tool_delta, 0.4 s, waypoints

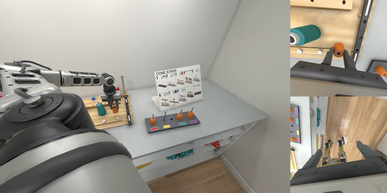R 352 160 16, 0 100 0, 65 0 -76, 110. L -205 459 468, 0 100 0, 100 0 8, 32. Base. Head 49 38. Camera 551, 0 62 79, 100 0 0

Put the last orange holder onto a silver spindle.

R500500500 L466644451500500494468
